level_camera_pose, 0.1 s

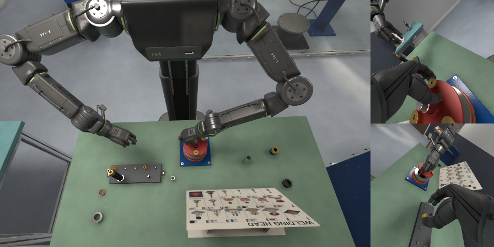R -265 732 303, 0 100 0, 97 0 -24, 37, tips 12 15 105, 20 64 105, 5 64 106, -9 34 55, -18 33 50. L 0 821 345, 0 100 0, 100 0 3, 37, tips 12 -14 105, 20 -63 105, 5 -65 106, -8 -34 56, -18 -33 50. Base. Camera 936, -2 89 46, 100 2 0
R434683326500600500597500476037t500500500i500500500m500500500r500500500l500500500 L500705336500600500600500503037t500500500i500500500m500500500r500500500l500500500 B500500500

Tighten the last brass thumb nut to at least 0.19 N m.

Rm500499500r500500499 L497705335500600500600500503028t500501500i498506499m501514494r500500499
